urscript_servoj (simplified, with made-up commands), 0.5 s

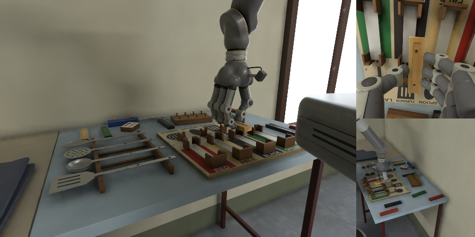R joints -30 19 -4 126 -8 40 -103, 439 186 81, 1 0 -100, -45 89 0, 24, tips 0 -25 175, 30 23 178, 0 23 178, -30 22 177. Torso joints 719. Camera -166 371 248, 97 -2 -26, -3 -100 -2
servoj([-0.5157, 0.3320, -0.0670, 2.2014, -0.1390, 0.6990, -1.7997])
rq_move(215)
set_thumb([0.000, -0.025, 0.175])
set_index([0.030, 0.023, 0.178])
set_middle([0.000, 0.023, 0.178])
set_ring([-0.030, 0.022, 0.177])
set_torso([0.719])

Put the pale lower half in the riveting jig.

servoj([-0.6507, 0.2715, -0.0306, 2.3456, -0.1280, 0.6043, -1.5508])
rq_move(240)
set_thumb([0.000, -0.012, 0.171])
set_index([0.030, 0.016, 0.176])
set_middle([0.000, 0.016, 0.176])
set_ring([-0.030, 0.016, 0.176])
